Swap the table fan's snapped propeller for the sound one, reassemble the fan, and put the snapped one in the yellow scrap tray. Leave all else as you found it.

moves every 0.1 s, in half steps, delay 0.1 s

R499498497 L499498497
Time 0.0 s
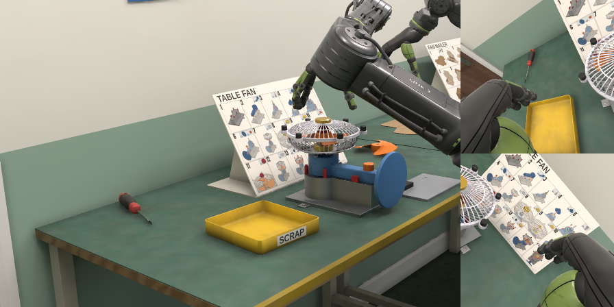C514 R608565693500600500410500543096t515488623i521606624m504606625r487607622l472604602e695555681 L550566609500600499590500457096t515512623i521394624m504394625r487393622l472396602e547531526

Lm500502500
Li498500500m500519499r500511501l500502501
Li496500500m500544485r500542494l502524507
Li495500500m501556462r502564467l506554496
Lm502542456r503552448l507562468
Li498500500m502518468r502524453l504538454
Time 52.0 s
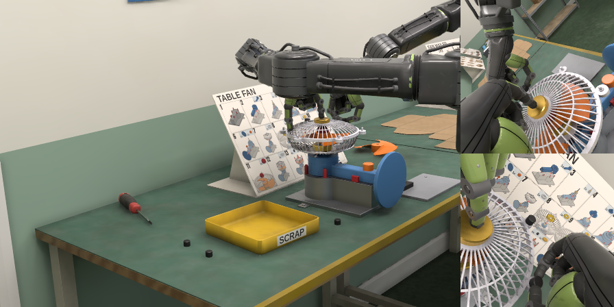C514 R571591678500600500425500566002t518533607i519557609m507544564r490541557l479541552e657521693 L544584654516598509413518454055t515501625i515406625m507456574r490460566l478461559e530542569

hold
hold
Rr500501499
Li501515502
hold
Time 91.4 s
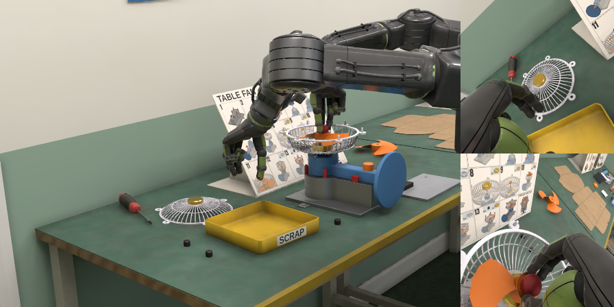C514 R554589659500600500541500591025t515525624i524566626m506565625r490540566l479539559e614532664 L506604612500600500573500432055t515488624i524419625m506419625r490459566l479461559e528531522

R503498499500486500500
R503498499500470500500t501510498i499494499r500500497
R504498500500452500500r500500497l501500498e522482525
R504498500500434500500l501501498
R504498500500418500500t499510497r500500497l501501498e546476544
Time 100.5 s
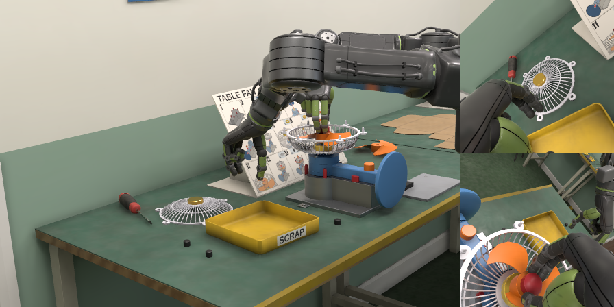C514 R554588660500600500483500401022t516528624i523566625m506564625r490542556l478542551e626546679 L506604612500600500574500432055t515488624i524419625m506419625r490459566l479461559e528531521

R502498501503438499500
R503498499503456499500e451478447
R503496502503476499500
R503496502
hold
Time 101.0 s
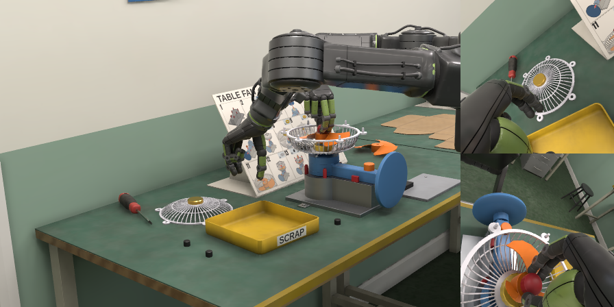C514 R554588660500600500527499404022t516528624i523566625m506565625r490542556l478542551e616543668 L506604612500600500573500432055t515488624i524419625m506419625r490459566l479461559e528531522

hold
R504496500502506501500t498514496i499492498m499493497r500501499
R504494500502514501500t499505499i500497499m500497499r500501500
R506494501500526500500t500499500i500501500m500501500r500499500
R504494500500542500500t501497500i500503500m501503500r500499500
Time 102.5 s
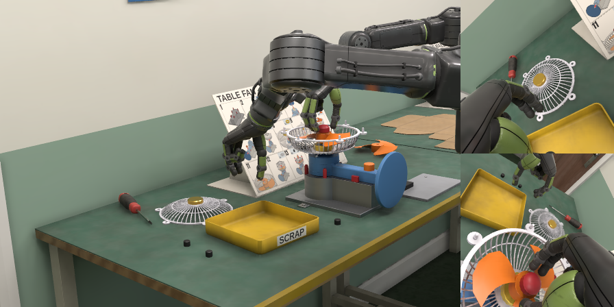C514 R555588660500600501404500472037t516520625i524573625m506573625r490540563l478540557e648530692 L506604612500600500574500432055t515488624i524419625m506419625r490459566l479461559e528531521

R504498498500572500500e487498494
R504498498500574500500r500500502l501500501e479528496
R501498498500586500500
R501498498502596501500
R501496498502602501500l500499501
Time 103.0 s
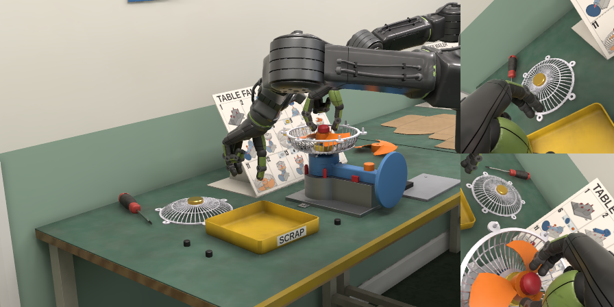C514 R555588660501600500411501545037t516521625i524573625m506573625r490540566l479540559e640529688 L506604612500600500574500432055t515488624i524419625m506419625r490459566l479461559e528531521

R501496498502600501500
R501498498500600500500e421490441
R503500499501602498500
R503496499501602498500e428502433
R504498498501600498500
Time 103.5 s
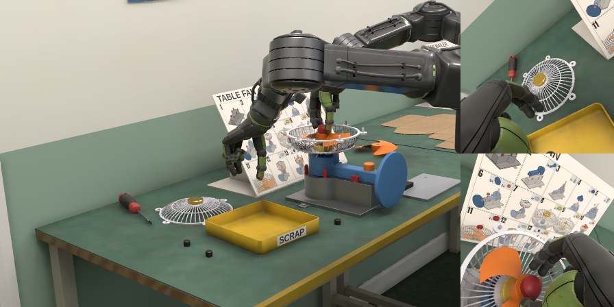C514 R554588659499600500484500599037t516521625i524573625m506573625r490540566l479539560e621528673 L506604612500600500574500432055t515488624i524419625m506419625r490459566l479461559e528531522

R503496499501592498500
R504500498500580500500
R504498498500562500500e469512458
R503498499500542500500e479498466
R503496499500520500500
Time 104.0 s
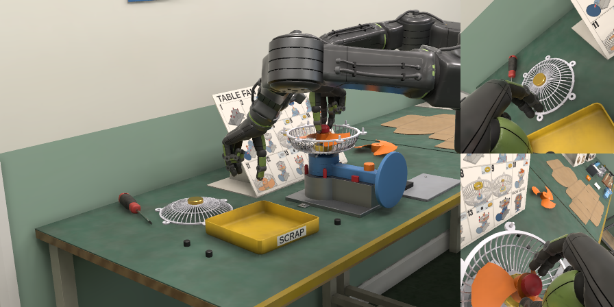C514 R554588659500600501555500583037t516521625i524573625m506573625r490540566l479539560e611532661 L506604612500600500574500432055t515488624i524419625m506419625r490459566l479461559e528531522

hold
hold
Rt499502500i500498500m500499500
R504502500t499505500i500495500m500495500
R505504499t500505500i500495500
Rt500505500i500495500m500495500
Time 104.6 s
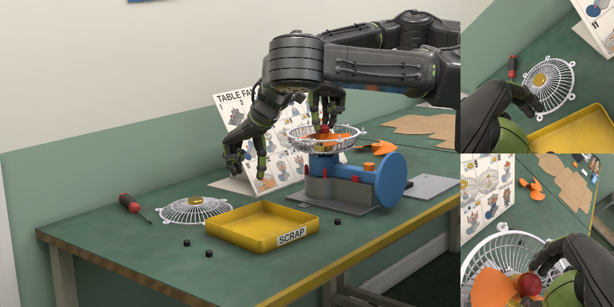C514 R554588659500600500559499580031t515524625i524570625m506571625r490540566l479539560e611532660 L506604612500600500573500432055t515488624i524419625m506419625r490459566l479461559e528531522

R504500500500498500500t500505500i500495500m500495500
Rt500505500i500494500m500495500
R503498499499494502500t500503499i500498499m500498499
R503498499499484502500t501510497i499496498m500496498r500500498l500501498
R503498499500472500500t501516495i498494498m500494497r500500497l501500497
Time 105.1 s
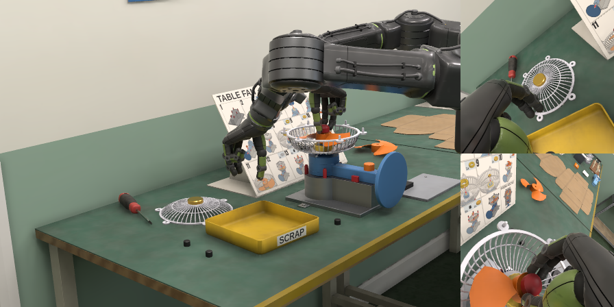C514 R554588659500600500556500583024t515527625i524566626m506567626r490540566l479539560e612532662 L506604612500600500573500432055t515488624i524419625m506419625r490459566l479461559e528531522

R504498500500452500500t501517495i498492498m499493497l501500497
R504498500500432500500t501517495i499491498m499492497r500500497l501501497
R506498501500414500500r500500497l501500497
R506498501500402500500l500500498
R506498501498396499500t500516495r499500497l500500498
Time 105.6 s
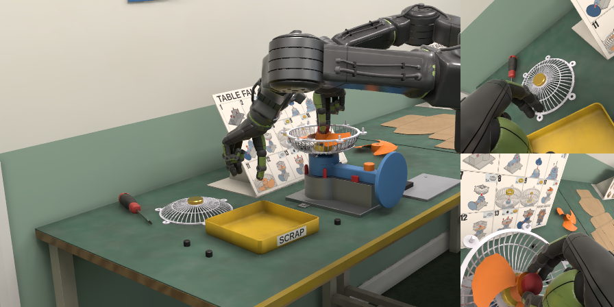C514 R554588659500600500498500600022t516529624i524566625m506566625r491540561l479539555e622528673 L506604612500600500574500432055t515488624i524419625m506419625r490459566l479461559e528531522

R506498501498394499500
R504498500497396501500r500501497l500501498
R504498500497396501500
R504498500500398500500e569516544
R503498502500402500500r499501498l500501499
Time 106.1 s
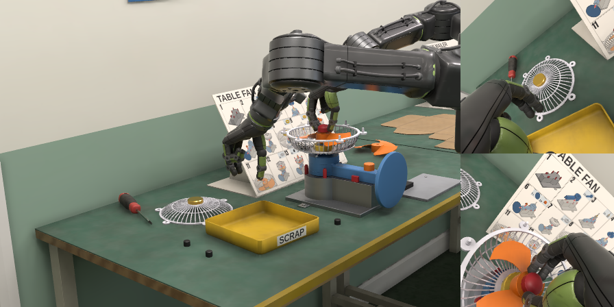C514 R555588659501600500415500553022t516529624i524566625m506566625r491541558l479540552e642529689 L506604612500600500573500432055t515488624i524419625m506419625r490459566l479461559e528531522

R503500502497412501500
R503498502497420501500
R503498502497424501500r500502499l500501499
R502498501497426501500
R502498501498426499500e488526497
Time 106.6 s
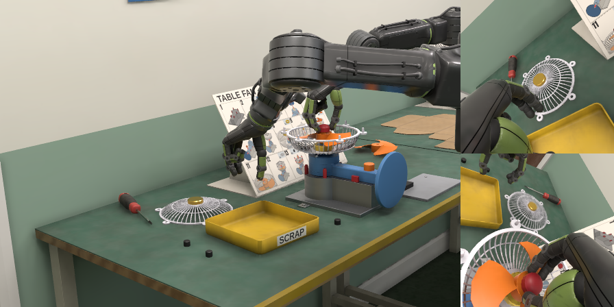C514 R555588659500600501403500476022t515529624i524566625m506566625r490543556l478542551e649536693 L506604612500600500574500432055t515488624i524419625m506419625r490459566l479461559e528531522

R502498501498422499500
R502498501498416499500
R502498501500410500500e439534473
R502498501500404500500
R502498501500398500500
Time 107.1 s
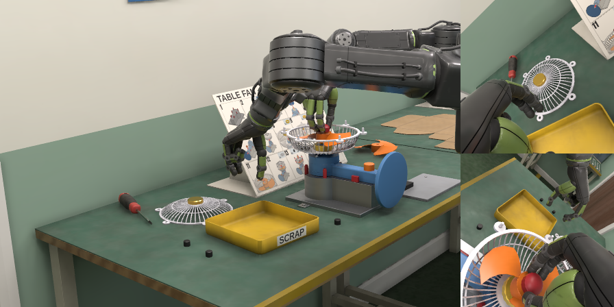C514 R555588660500600501448501415022t515529624i524566625m506566625r490543556l478542551e636544687 L506603612500600500574500432055t515488624i524419625m506419625r490459566l479461559e528531521

R500498500500404500500e409494431
R501498498500418500500
R503496499502438501500
R503496502502456501500
R503496502503476499500t499516496m501493498
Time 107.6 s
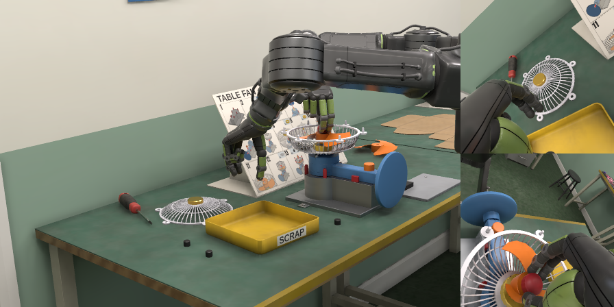C514 R554588659500600499520499402022t515529624i524566625m506566625r490543556l478542551e617543671 L506604612500600500574500432055t515488624i524419625m506419625r490459566l479461559e528531521

hold
hold
R504498500502500501500
hold
hold
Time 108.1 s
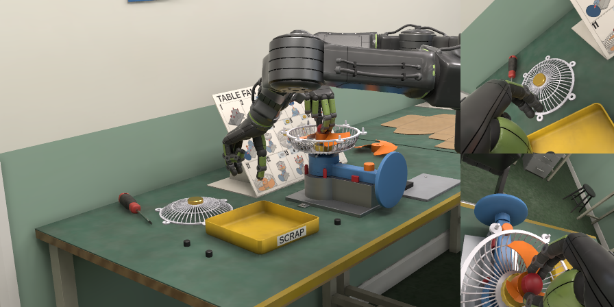C514 R554588660500600500527500404022t514529624i524566625m507567625r490543556l478542551e616543669 L506603612500600500573500432055t515488624i524419625m506419625r490459566l479461559e528531522

R504496500500506500500t501513496i498493498m500493498
R504494500500514500500t500505499i499497499m500497499
R504494500500526500500t500499500i500501500m500501500
R505494499500542500500t500497500i501503500m500503500
R507496500499562502500t501496500i500505500m500505500e560506560
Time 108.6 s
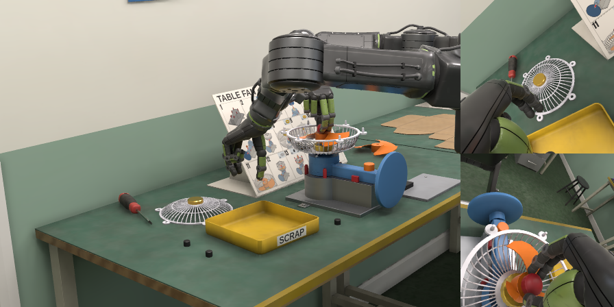C514 R554588660501600500512500401025t513527625i524567625m507568626r490543556l478542551e622544676 L506604612500600500573500432055t515488624i524419625m506419625r490459566l479461559e528531522

R506496501501578503500t501493500i500507500m500506500r500499502l500499501
R504498500502590501500t501495500m500503500r500498506l501498505e581498559
R504498498500596500500t501497500i500502500r500498504l500498504
R504498498499594502500r500499507l501498506e570476538
R504498498499590502500r500499505e557450525
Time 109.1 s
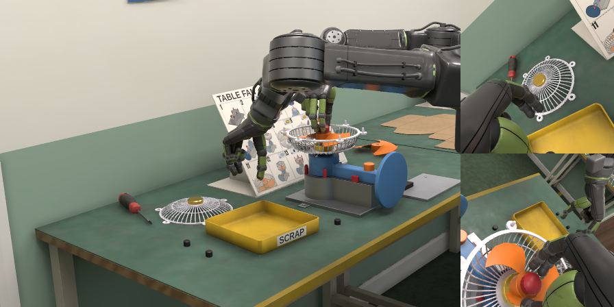C514 R555587660501600501437501422037t514521624i524574625m507573626r490541560l478540555e643541691 L506603612500600500573500432055t515488624i524419625m506419625r490459566l479461559e528531521

R505498499499582502500l501499504
R504498500501576503500
R503498499502572501500r500500501
R503498499500572500500
R504498498499572502500e487498494
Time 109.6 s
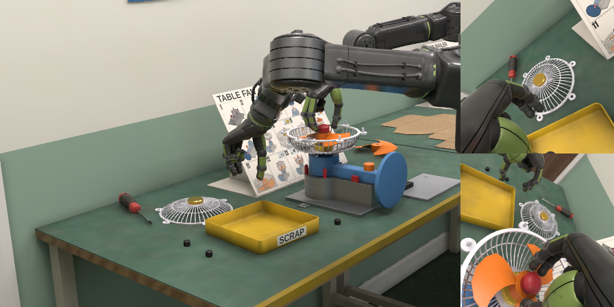C514 R555587660500600501401500485037t515521624i524573625m507573626r490540566l479539559e648527691 L506604612500600500574500432055t515488624i524419625m506419625r490459566l479461559e528531521

R504498498500576500500e476532497
R501498498500586500500
R500498500500596500500
R501498498502600501500
R501498498502602501500e425490450
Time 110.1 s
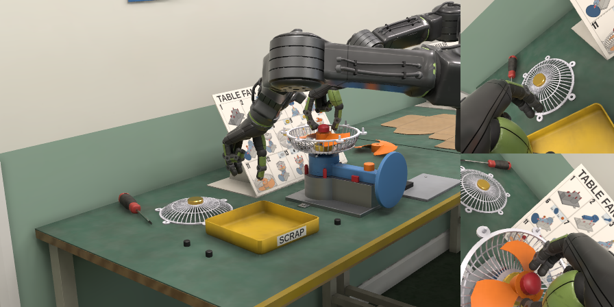C514 R555588659500600500421500561037t515521624i524573625m507573626r490540566l479539559e637529686 L506604612500600500573500432055t515488624i524419625m506419625r490459566l479461559e528531522

R501498498501602498500e422486439
R503498499501602498500e422488432
R503496499501600498500
R503496499501598498500
R502498497500592500500
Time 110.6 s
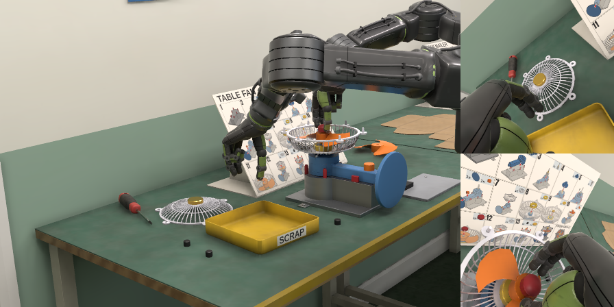C514 R554587659499600500504500600037t515521624i524573625m507573626r490540566l479539559e618529670 L506603612500600500574500432055t515488624i524419625m506419625r490459566l479461559e528531522

R504498498500580500500
R503500499500560500500e467514459
R503500499500542500500e477496465
R503496499500522500500
hold
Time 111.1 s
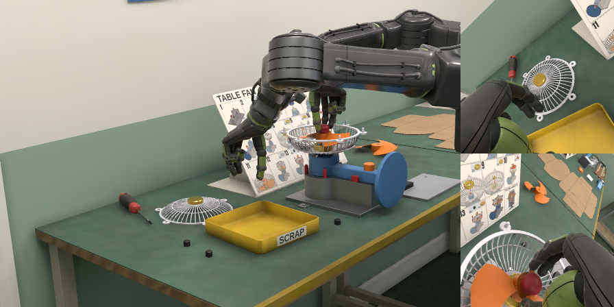C514 R554587659500600500559500581037t515521624i524573625m507573626r490540566l479539559e611532660 L506604612500600500573500432055t515488624i524419625m506419625r490459566l479461559e528531522

R504498500
hold
Rt500505500i500495500m499494500
R502500501
R503502499t500505500i500495500m500494500
